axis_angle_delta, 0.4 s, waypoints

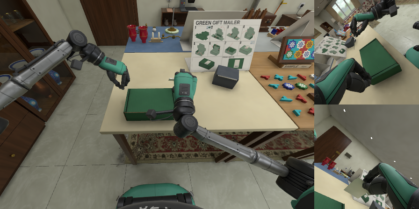R 518 -110 975, 85 -12 -51, 50 -7 86, 0, tips 15 43 124, 20 53 126, 5 54 125, -12 48 120, -28 50 109. L 549 132 920, 0 -2 -100, -5 100 -2, 0, tips 14 -39 124, 21 -49 125, 5 -49 125, -13 -51 122, -27 -53 109. Base. Head -3 43. Camera 139 -4 1282, 63 -4 -77, -5 -100 1

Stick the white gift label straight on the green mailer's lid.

right position: -2.9 8.9 -0.2; rotation: -0.01 0.01 1.00 6.3; gripper: 0.0; thumb: 0.1 1.5 -0.6; index: 0.0 -1.0 -0.4; middle: 0.0 -0.4 -0.2; ring: 0.0 0.0 0.0; little: 0.0 0.0 0.0
left position: 0.3 -1.7 -0.1; rotation: 0.89 0.00 -0.45 2.1; thumb: 0.0 -0.3 -0.1; index: 0.0 -0.1 0.0; middle: -0.1 0.0 -0.1; ring: 0.0 -0.1 0.0; little: 0.0 0.0 0.0
base: 0.0 0.0 0.0
head: 0.1 0.1
